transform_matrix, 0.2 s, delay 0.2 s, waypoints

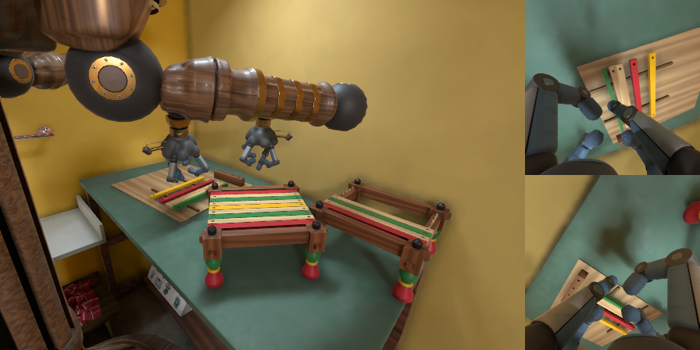R 718 -107 155, 7 12 -99, -97 24 -4, 15, tips 0 0 179, 34 0 132, 0 34 132, -34 0 132. L 458 69 152, 17 22 -96, -44 89 13, 15, tips 0 0 179, 34 0 132, 0 -34 132, -34 0 132. Base. Camera -152 -633 517, 81 47 -37, 51 -86 3
right matrix: -0.230 -0.971 0.069 0.718 -0.964 0.237 0.122 -0.107 -0.134 -0.038 -0.990 0.155; gripper: 0.015; thumb: 0.000 0.000 0.179; index: 0.034 0.000 0.132; middle: 0.000 0.034 0.132; ring: -0.034 0.000 0.132
left matrix: -0.885 -0.436 0.165 0.458 -0.398 0.890 0.222 0.069 -0.244 0.131 -0.961 0.152; gripper: 0.015; thumb: 0.000 0.000 0.179; index: 0.034 0.000 0.132; middle: 0.000 -0.034 0.132; ring: -0.034 0.000 0.132
base: 0.000 0.000 0.000

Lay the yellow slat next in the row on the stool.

right matrix: -0.136 -0.989 0.064 0.726 -0.980 0.144 0.137 -0.047 -0.145 -0.044 -0.988 0.145; ring: -0.035 0.000 0.132
left matrix: -0.845 -0.518 0.134 0.448 -0.481 0.844 0.237 0.103 -0.235 0.136 -0.962 0.141; thumb: 0.000 0.001 0.180; index: 0.034 0.000 0.133; middle: 0.000 -0.035 0.132
